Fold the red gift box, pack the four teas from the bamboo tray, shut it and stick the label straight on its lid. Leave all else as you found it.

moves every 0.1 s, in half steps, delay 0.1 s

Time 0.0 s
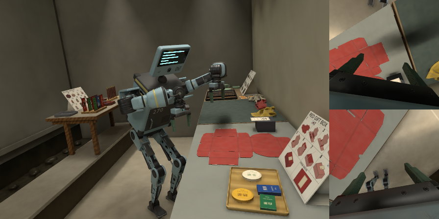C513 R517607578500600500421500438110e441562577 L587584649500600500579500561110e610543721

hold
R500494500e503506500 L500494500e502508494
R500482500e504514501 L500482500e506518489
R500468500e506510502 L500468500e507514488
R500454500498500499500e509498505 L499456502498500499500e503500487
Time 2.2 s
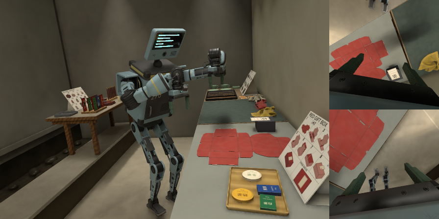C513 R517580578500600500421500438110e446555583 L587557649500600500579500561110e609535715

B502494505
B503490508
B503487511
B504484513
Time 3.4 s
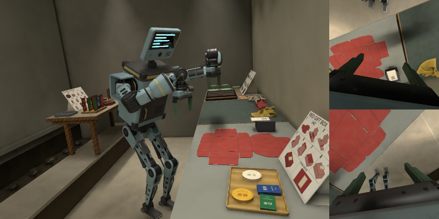C513 R522580565500600500430500428110e451555561 L581557645500600500570500571110e594535713

B510465530
B511463531
B511462532
B511462532
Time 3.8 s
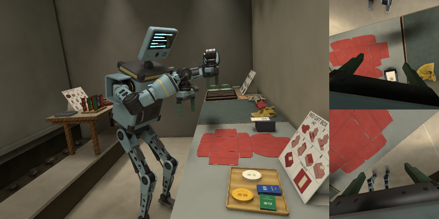C513 R526580557500600500437500422110e456555546 L578557642500600500563500577110e584535711

B511462532
B511462533
B512462533
B512462532
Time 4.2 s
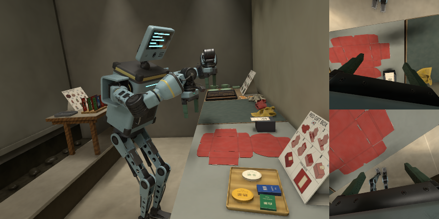C513 R531580549500600500445500416110e463555531 L575557639500600500555500583110e574535708

B511462531
B510464531
B510465530
B510466529
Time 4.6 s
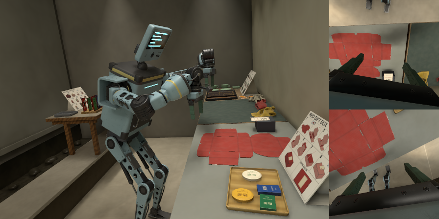C513 R538580541500600500454500411110e471555517 L572557634500600500547500588110e565535704

B509468527
B509470526
B508472524
B507474522
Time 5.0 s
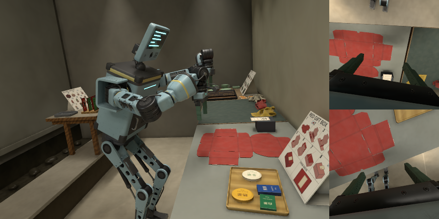C513 R543580535500600500461500408110e480555505 L570557631500600500539500592110e557535700

B506476520
B506479518
B505482515
B504485512
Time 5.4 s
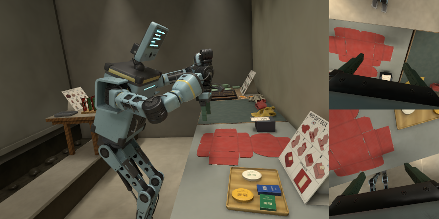C513 R548580531500600500467500405110e486555497 L568557629500600500533500594110e551535696

B504488510
B503491508
B502494506
hold
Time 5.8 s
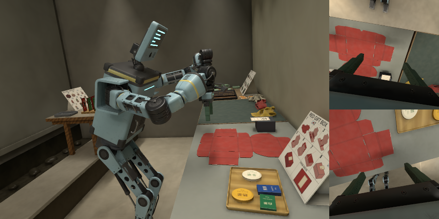C513 R551580529500600500470500404110e490555493 L568557627500600500530500595110e548535694

hold
R468538536510508490460e471528479 L493554477498500496470e497492507
R438576571521518484460e442562463 L488610452498500490500e497488507
R422590581525520482460 L482632442497498487500e503512493
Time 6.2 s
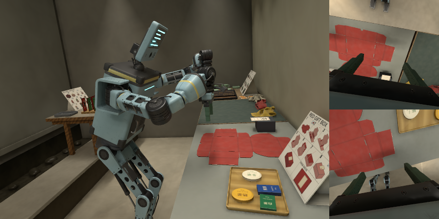C513 R549583533503600503469504405102e488558491 L568561625501600499530500595105e548534695

R423588582528520481460 L482630442496498489500e509542479
R426588585528520481471 L484632443496500489500
R431586583528522479500 L485630442494500488500
R440576577532524477500 L489628437494500488500e507574449
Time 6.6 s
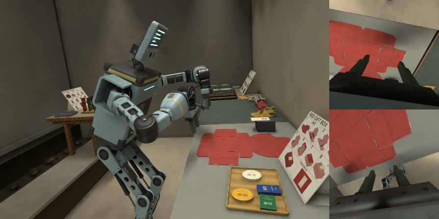C513 R532603550519596520457527414044e473574485 L564590613510599498529499596080e549541690

R452564569537526473500 L501622429496500489500
R464552561540530470500 L523610418497498487500
R472542554544532468500 L543596409496498486500
R478538549544532468500 L557582404496500489500
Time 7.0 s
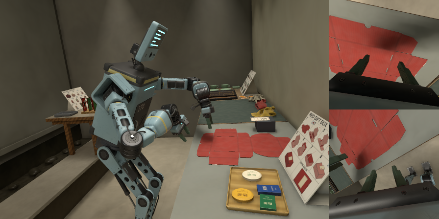C513 R521617566543582537449556435044e454590485 L565616597518598495528499596080e550556677

R481536546541532469500 L563572407496500489500
R480532543538530469500 L543556437
R480530541537528471500 L516542477
R481530539535528472500 L504532498
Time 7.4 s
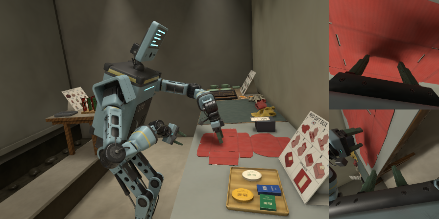C513 R516624577569556546454583469044e429604493 L576632579524597494527499596080e548564657

R480530538535530472500 L502524501
R480532535534528474500 L502528501
R485528521522520482500 L490530502
R492516509510510490500 L475530503
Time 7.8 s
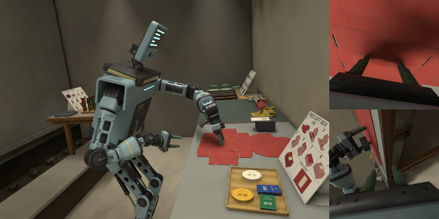C513 R511630585587527542469595501044e402614518 L576634579525596493527500596080e547566656

L460530501
L451530504
R503500500502502501500 L451530504
R503500500 L451532504
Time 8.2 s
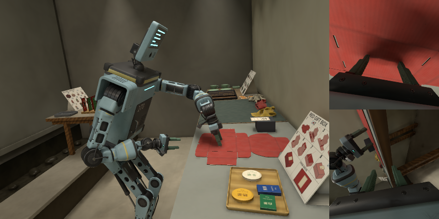C513 R510632586590522539474596507044e395614526 L572634579527596492527500596080e547566658

R501500498500500500500 L451532504
L449532503
L451532504
R502500501 L449532503
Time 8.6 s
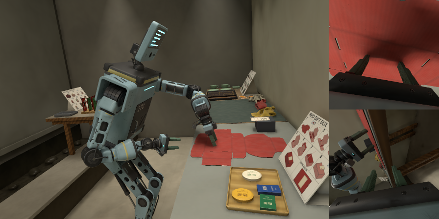C513 R510632586590522539474596508044e395614527 L564634579528596492527500596080e547566659

R501500498 L506500499500500500500
hold
hold
L498502499
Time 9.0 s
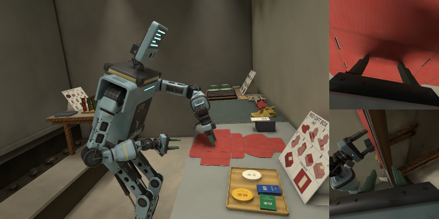C513 R510632586590522539473596508044e395614526 L564634579528596492527500596080e547566659

hold
hold
R502494501 L500508500
R502488501 L497516500
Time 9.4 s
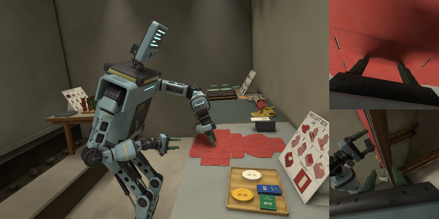C513 R511631586590522539474596507044e395614526 L564634578528596492527500596080e547566659

R502492501 L486516499
R503498500 L472518500500498500500
R501500498 L459518500
L453518501
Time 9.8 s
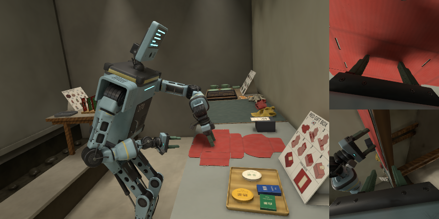C513 R511630587590522539474596508044e396614526 L561634578530595492526500597080e547567659

L455518502
L455518502501500506500
L455518502
L458518502501498506500
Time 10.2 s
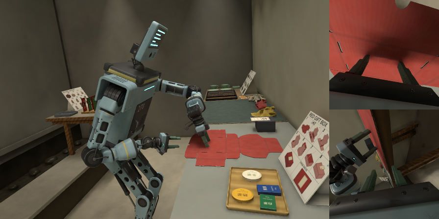C513 R511630586590522539474596508044e396614526 L553634578530595492526500597080e547568658

L455518502
L458518502
L470518502
L483514502
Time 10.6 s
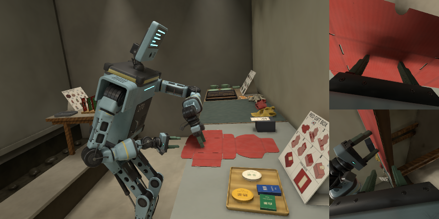C513 R511630586590522539474596508044e396614526 L547634578530595492525500597080e546569657

L489488501
L494462508499498507460
L512452543486494514460
L519464585474492525460
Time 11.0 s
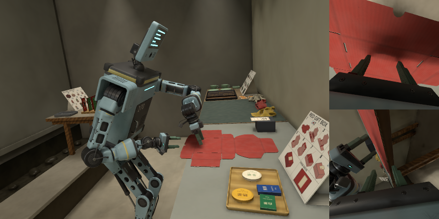C513 R511630586590522539474596508044e396614526 L545629580527596491525503597066e547567658

L518474608469490529460
L513476608468488530460
L499488607465488534470
L487498608464488535500
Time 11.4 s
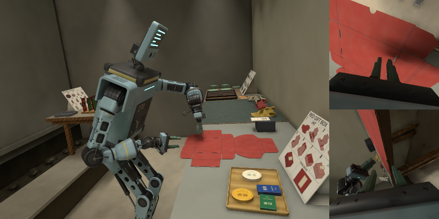C513 R511630586590522539474596508044e396614526 L549623603507595469513530595008e546566692

L479506609462488534500
L474508608462488534500
L474508605465488534500
L479506599468488530500
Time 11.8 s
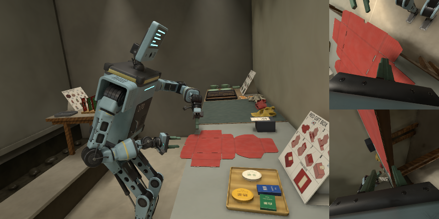C513 R511630586590522539474596508044e396614526 L544624627488582444494556583000e527564726

L487504570475492521500
L494502533488496511500
hold
hold
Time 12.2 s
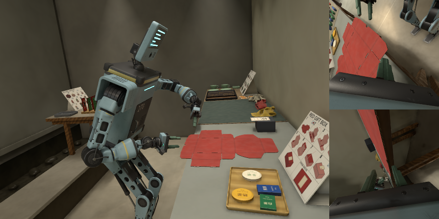C513 R511630586590522539474596508044e396614526 L541624639481571432482566573000e514560739

hold
hold
R517518498499498494500
R535534495496496489500
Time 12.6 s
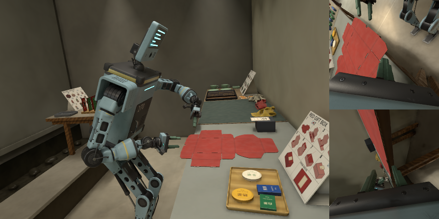C513 R511630586590521539474596507044e396614526 L541624639481571432482565573000e514560739

R547528502498498490500
R552516512499498494500
R553508520
R549502522
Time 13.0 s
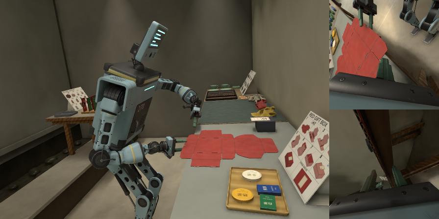C513 R522636588590516540480598505044e404619529 L541625639481571432482565573000e514560739

R530488514
R511478506500500500460
R500484500500500500460
R498494499500500500462
